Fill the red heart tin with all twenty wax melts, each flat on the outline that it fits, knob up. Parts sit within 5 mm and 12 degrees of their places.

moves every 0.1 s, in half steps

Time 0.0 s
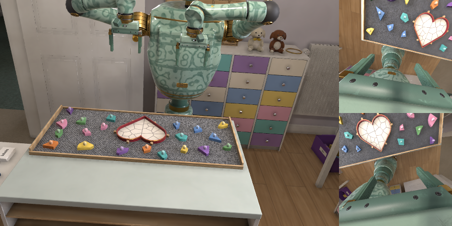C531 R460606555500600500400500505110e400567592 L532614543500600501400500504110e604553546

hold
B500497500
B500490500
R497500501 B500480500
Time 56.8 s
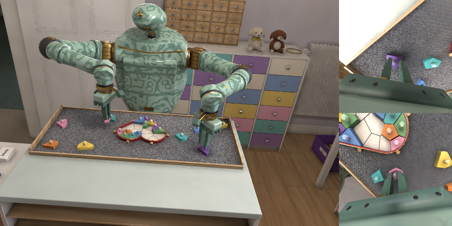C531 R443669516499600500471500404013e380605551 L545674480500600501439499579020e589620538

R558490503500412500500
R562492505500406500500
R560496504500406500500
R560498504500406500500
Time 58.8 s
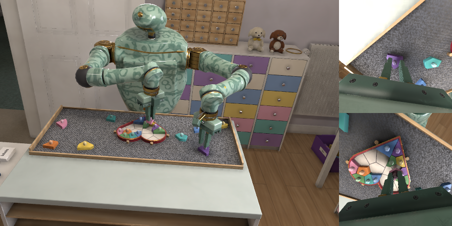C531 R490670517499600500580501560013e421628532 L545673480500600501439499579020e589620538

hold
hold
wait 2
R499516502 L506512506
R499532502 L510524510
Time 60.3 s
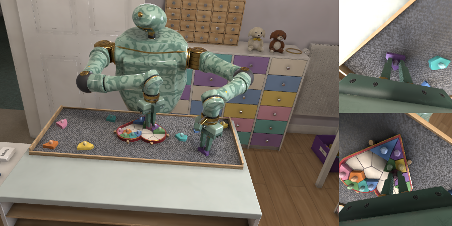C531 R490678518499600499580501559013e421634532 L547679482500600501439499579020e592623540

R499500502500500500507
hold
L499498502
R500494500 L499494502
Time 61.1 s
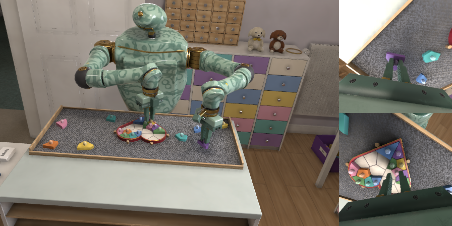C531 R488671519499600499580501560020e420629532 L545670483500600500447499585013e591619540

R446494518500490500500 L446480522500568500500
R429496524500488500500 L431488528500588500500
R421496529500488500500 L426492534500596500500
R421496529500488500500 L425494535500598500500
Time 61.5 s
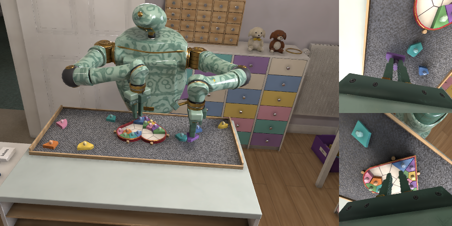C531 R473670524500600499574501567020e406629535 L531668489500600501508499600013e587620537

R423498530502488501500 L426496534500598500500
R423500530502488501500 L425498531500598500500
R422502527501486503500 L424502533500598500500
R421504529501486503500 L426504534500598500500
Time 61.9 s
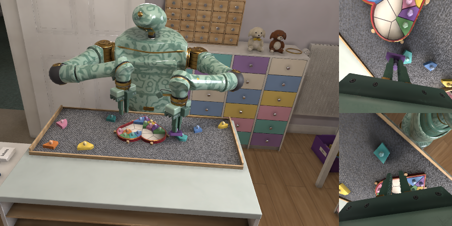C531 R457670531499600499568501574020e390630541 L515668497500600501573500569013e579624533

R423506530502488501500e430518543 L427506532500598500500
R426508529500488500500 L429506531500594500500
R437512522500490500500 L441506526500576500500
R454512515502494501500 L457506519500554500500
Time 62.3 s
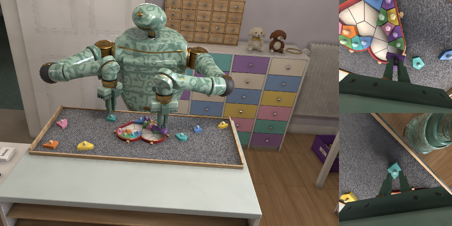C531 R443673536500600499562500579020e376634551 L502669503500600501599500514013e569629529

R478508510502496501500 L478504510500530500500
hold
hold
R500498500
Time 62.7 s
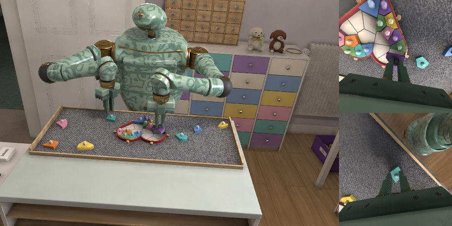C531 R442673537500600500561500579020e373635553 L500670504500600501600500505013e567630529

R500502500 L499502502
R506512497 L499516502
R514524492 L501530503
R515526490 L502534501
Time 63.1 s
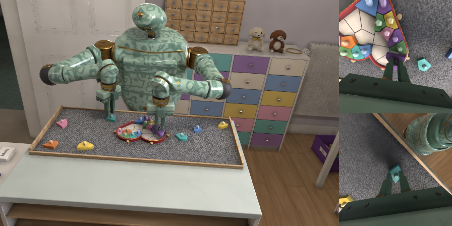C531 R443677536500600500561500579020e375637553 L500674504500600501600500505013e567633529

R511524493 L502528501
L505518503
R502504501 L508512507
hold
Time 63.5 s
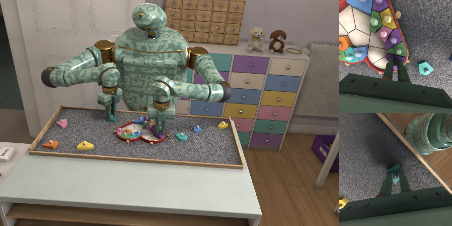C531 R444679535500600500561500579020e376640552 L501678504500600501600500505013e568636530

hold
hold
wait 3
R502496501
hold
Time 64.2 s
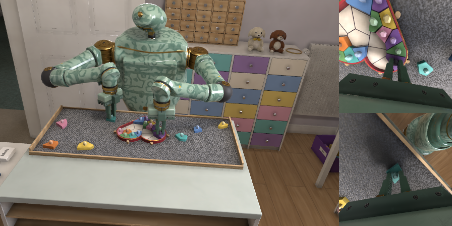C531 R444679535500600500561500579020e376640552 L501678504500600501600500505013e568637530

R500498500 L502500501
hold
hold
R502500501499500502489 L499498502500500500510
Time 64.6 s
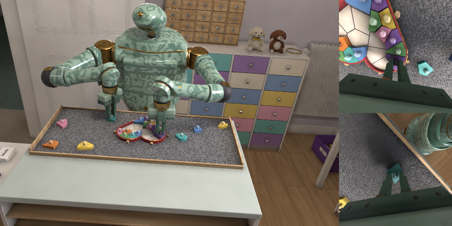C531 R444679535500600500561500579020e376640552 L501678504500600501600500505013e568637530

L499498502500500500507
hold
R499498502
R499482502 L500484500
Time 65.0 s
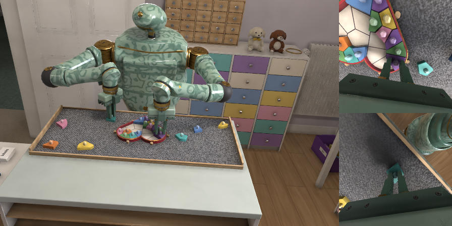C531 R444679535499600500561501579013e377639551 L501678504500600501600500505023e568637530

R499454502 L500458500
R504446500500510500500 L507454504
R513458498500530500500 L516474509
R523476492500556500500 L529492514
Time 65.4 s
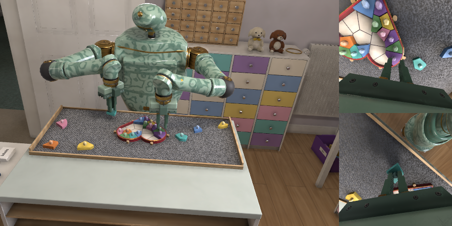C531 R446670534499600500572501569013e377631550 L503671505500600501600500505020e570631529

R531488486500580500500 L539496520
R537492484500596500500 L548496525
R538494485500600500500e532466479 L551496524
R539496488498600499500 L549496523
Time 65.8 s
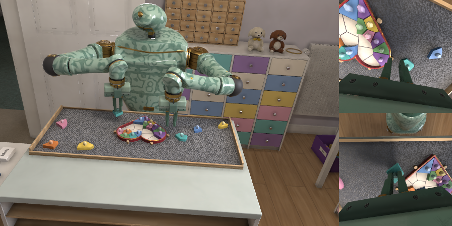C531 R453668531499600501600501507013e383622545 L513670510500600500600500505020e579630533

R537496487498600499500 L548498525
R538496485500600500500 L548500525e547508527
R538498485500600500500 L551500524
R538500485498600499500 L551500524
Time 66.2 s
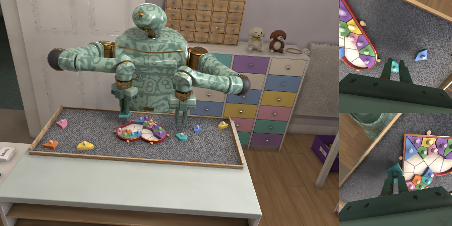C531 R461668527499600500578501438013e391614542 L524670514500600501600500505020e589631539

R538500485498600499500 L548500525
R537500487500600500500 L548502525
R538500485500600500500 L549504523
R540502486500600500500 L549504523
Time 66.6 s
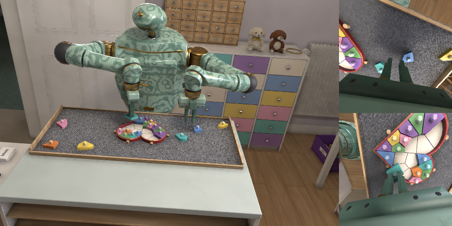C531 R470668523499600500516500401013e399605540 L534671519500600501600500505020e599632546

R537502487498600499500 L549504523
R532502488498590499500 L543506522
R527502490499570497500 L534508517
R517502494501544498500 L522508510
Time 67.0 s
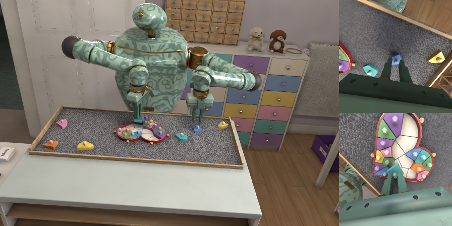C531 R476669520500600500458500409013e408599539 L543673523500600501600500505020e607632554

R506500497500520500500 L509506505
L501500503
L499498502
hold
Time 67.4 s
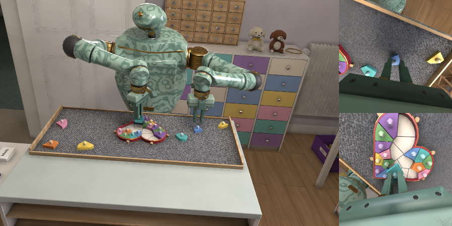C531 R476669520500600500454500411013e409598539 L544673523500600501600500505020e608633555

R499508502 L500506496
R499524502 L500518488
R499534502 L499526486
R499532502 L500526488
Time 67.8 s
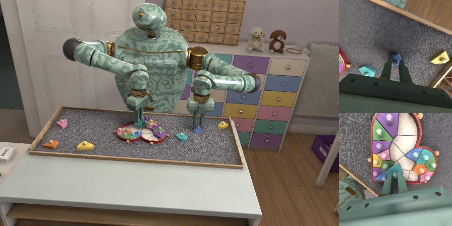C531 R476675520499600500454500411013e409601538 L543677521500600501600500505020e607635554

R501524503 L502518492
R501516505 L501508498
R501508505
R501502503
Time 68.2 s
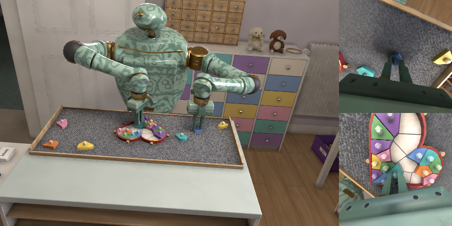C531 R476678521499600500454500411013e410603537 L543679520500600501600500505020e607637554

hold
hold
R500498500500500500510 L500500500500500500489
R500498500500500500507
hold
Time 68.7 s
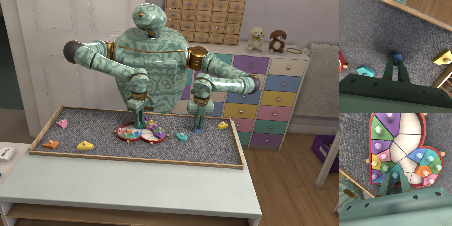C531 R477678521499600500454500411020e410603537 L543679520500600501600500505013e607637554

hold
R499488502 L499486502
R499464502 L499458502
R490454497500496500500 L490444501500494500500
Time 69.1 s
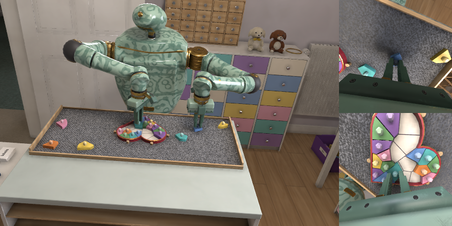C531 R476675521500600500454500411020e409601538 L543676520500600501600500505013e607634554

R468470487500488500500 L469454498500478500500
R441490471500476500500 L439472493500460500500
R415496456500466500500 L411484491500442500500
R396496448500458500500 L395490491499430502500
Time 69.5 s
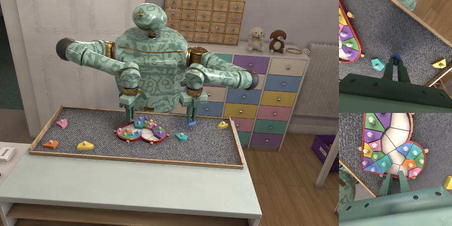C531 R465670515500600500469500405020e399602541 L532669519500600501595500532013e598627545

R392496448500456500500 L390492490499426502500e420474438
R392498448499456502500 L390494490499424502500
R393498446499456502500 L390496490499424502500
R391498445499456502500 L390496490499426502500
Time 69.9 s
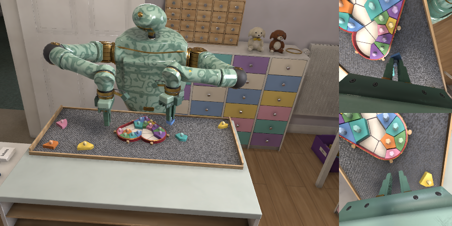C531 R442670504499600501501501400020e384610546 L509668517500600501564499577013e580620533

R393500446498456499500 L389498492499426502500
R393502446498456499500 L390500490499424502500
R393504446499456502500 L390502490499424502500
R394504447499456502500 L390504490499426502500
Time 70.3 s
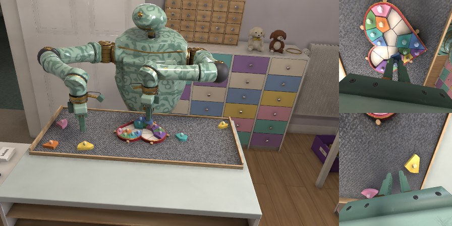C531 R418671493500600501533501406020e376617551 L486668516501600501514499599013e557612528

R394506447499456502500 L392506491499426502500
R403508452497460501500 L401506492499432502500
R425510462497470501500 L421506494498446503500
R452508475499480502500 L449504496498464503500
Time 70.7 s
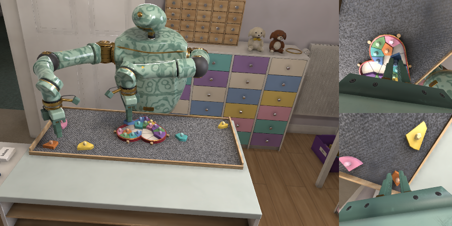C531 R398673484500600501558501418020e375622552 L465670514501600501466500594013e536608529

R482504487499490502500 L478500499
hold
hold
R502498501
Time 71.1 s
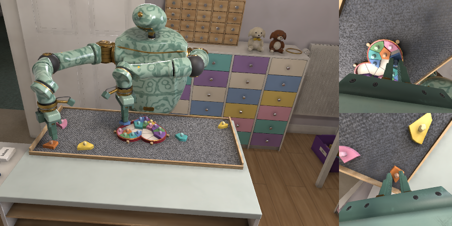C531 R395673482499600501561501421020e375623551 L462670514500600500460500591013e534608529

R498504499 L502508501
R492516493 L502524501502500501500
R490524490 L501534498
R489526491 L501534498
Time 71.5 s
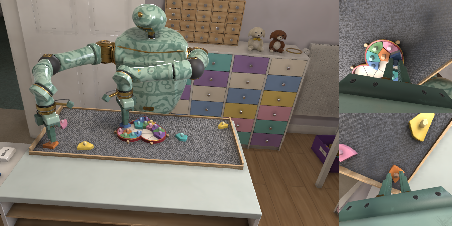C531 R394676481499600501561501421020e376625550 L462674514500600501460499591013e534611529

R493520496 L500524500
L496516502
R500500500 L496508500
R500498500
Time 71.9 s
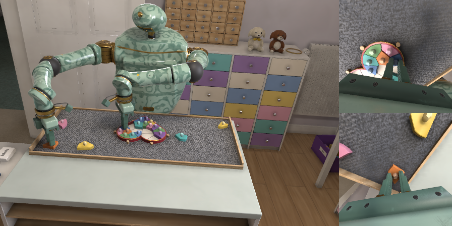C531 R393679480499600501561501421020e376626550 L462678514500600501460499592013e533614528

L500500500
hold
hold
R499498502500500500489 L499498502500498500510
L501498503500498500507
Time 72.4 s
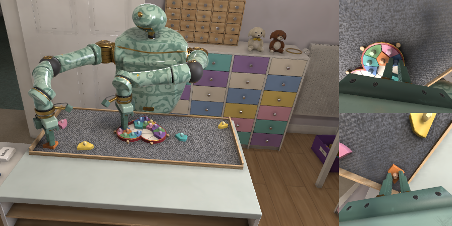C531 R393679480499600501561501421013e376626550 L462678514500600501459499591024e533614528

hold
hold
R502486501 L500486500
R502458501 L500462500498502499500
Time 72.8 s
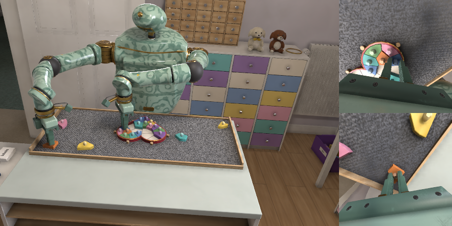C531 R392678480499600501561501421013e376626550 L462678514500600501459499591020e533613528

R512444507498508499500 L510452499
R535452520500528500500 L527470497
R564470534500552500500e493466508 L551488492
R592482548500578500500e495462509 L576496488
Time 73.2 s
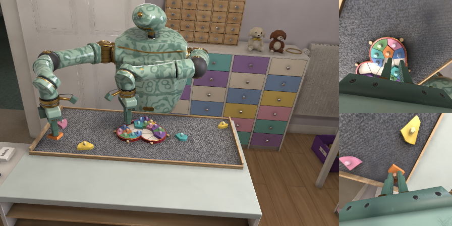C531 R400669484499600499544500410013e375619551 L467671512500600500460500592020e538609528

R610488561501594498500e502460504 L590494487
R618492567503600499500e515454497 L595494487
R618496567503600499500 L596498485e584506506
R619498566501600498500 L596500485e584510511
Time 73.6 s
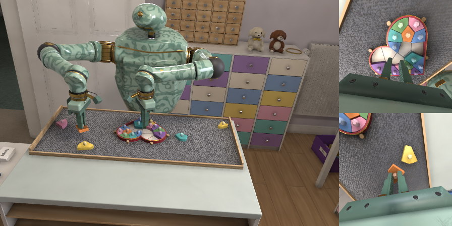C531 R424667496498600499475499403013e378610551 L487670509500600500460500592020e557609529

R619500566501600498500 L596502485
R619500566501600498500 L594502484
R621504567501600498500 L593504486
R619506566501600498500 L593506486
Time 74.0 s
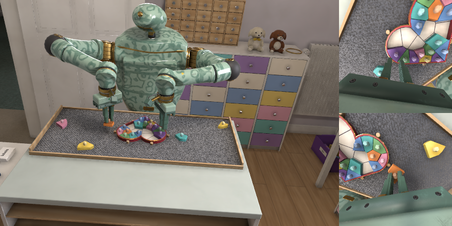C531 R449668509499600500417499445013e390599547 L507671505499600500460499592020e575611532

R609508560501590498500 L586508487501500498500
R586508547501572498500 L568510490
R556506532501548498500 L542510494
R526502515 L517504498
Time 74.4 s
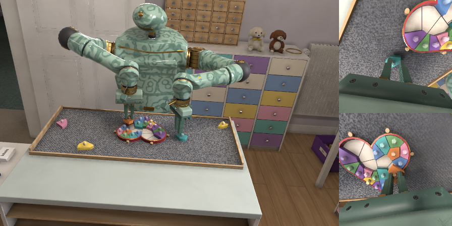C531 R467670518499600500400499494013e405591544 L521673502500600501460499592020e585614537

R507498504498506499500 L503500499
hold
hold
R502516501 L509512505
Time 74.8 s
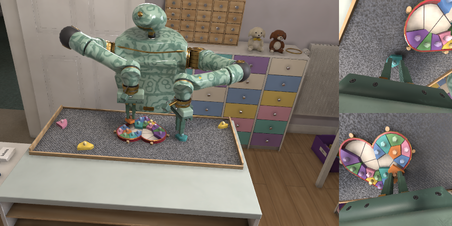C531 R468669518499600500400499497013e406590544 L522673502500600501460499592020e586614537

R500532500501498498500 L514524508
R500536500 L515528506
R499528502 L510524506
R498518503 L506514506
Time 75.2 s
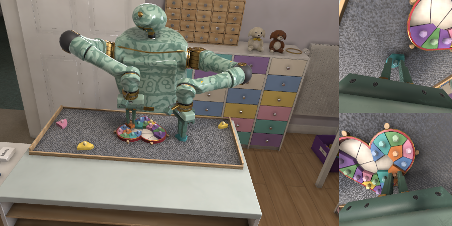C531 R468676518500600500400500496013e406594542 L524679503500600501460499592020e588618538

R498512503
hold
hold
hold
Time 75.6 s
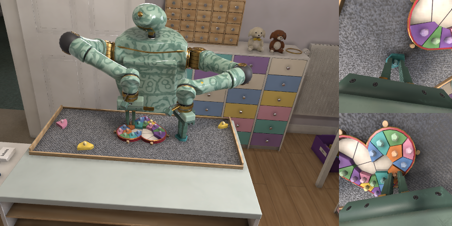C531 R468678519500600500400500496013e406595542 L525679503500600501460499592020e589618538

R501498503500500500510 L500498500500500500489
R501500503500500500507
hold
hold
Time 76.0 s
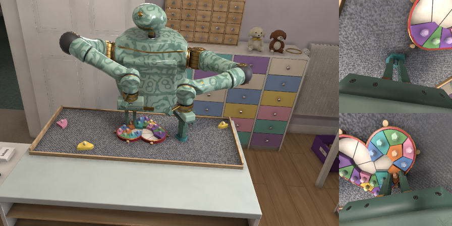C531 R468678519500600500400500496020e406595541 L525679503500600501460499592013e588618538

R500484500 L501484503
R500458500 L501456503
R486452501499494502500 L491444504500512500500
R463472500499480502500 L475454507500532500500
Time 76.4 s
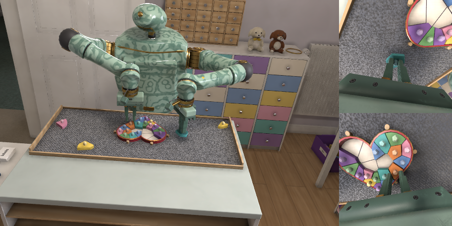C531 R467672519499600500400499495020e404591544 L524672503500600501463499593013e588614539

R435492497500464500500 L455472507500558500500
R407496498500450500500 L436484507500584500500
R390496499500440500500 L424490512500598500500
R385496499500436500500 L421492513500604500500
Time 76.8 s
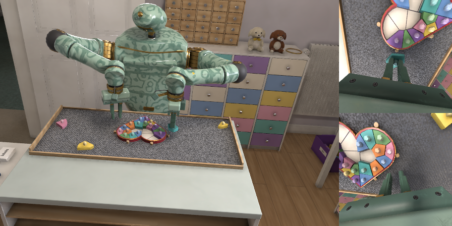C531 R449670519500600500408500461020e387596550 L512668505500600501518499598013e579615534

R386498497500436500500 L423496514500604500500
R386500497501438503500 L423498514499604502500
R386502497501438503500 L421500513499604502500
R387504500499436502500 L422502511500604500500
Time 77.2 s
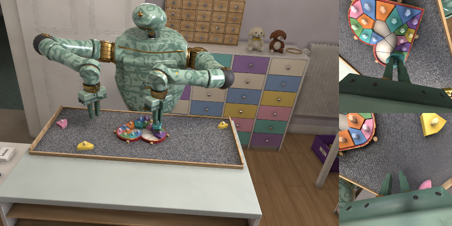C531 R425670519500600500435500424020e368606562 L495668508500600501582499558013e565621528

R385504499500436500500 L424506512500604500500e424544484
R386506497501436503500 L423508514499604502500e424548489
R400508498501444503500 L431508512499592502500e432542494
R420512498499456502500e475522541 L447508509499572502500
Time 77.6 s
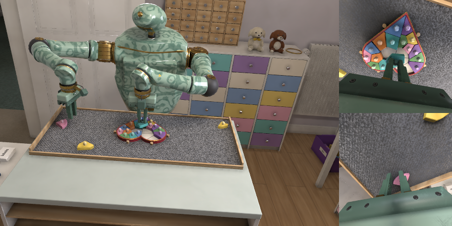C531 R402672519500600501475501403020e358614575 L479669511500600501599500488013e549629526

R450510499499472502500 L468504507500546500500
R479504500 L488500505
L500500500499504502500
L500500500499500502500
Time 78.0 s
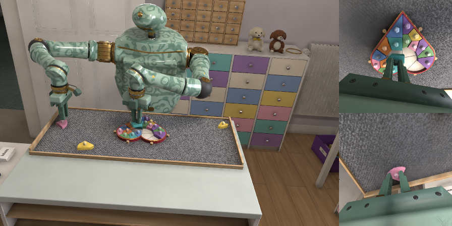C531 R396673519500600500487500401020e356616579 L475670512500600501594501467013e545632526

R501500503500500500500
R499498502
L502498501
hold
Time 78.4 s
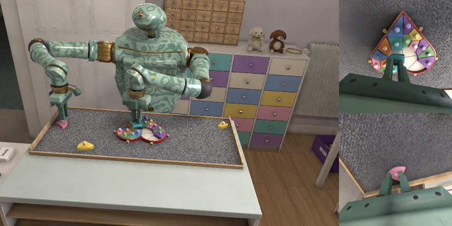C531 R395673519500600500487500401020e356616579 L475670512500600501595501467013e545632526

hold
L502500501
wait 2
L502498501
hold
R499502502 L502502501
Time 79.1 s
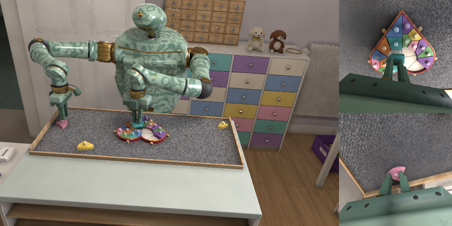C531 R395673519500600500487500401020e356616579 L476670512500600501595501467013e545632526

R494512503 L502516501
R486522504 L501530503
R485528503 L499534502
R487524502 L499528502
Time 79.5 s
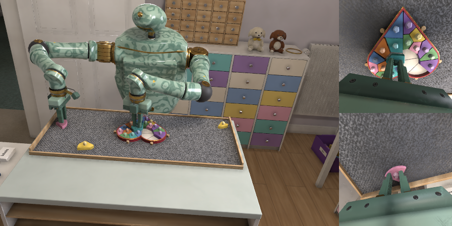C531 R393678519500600500487500401020e355618580 L476676512500600501595501467013e545636527

R495514501 L497520501
L497512501
L497504501
L499500502
hold
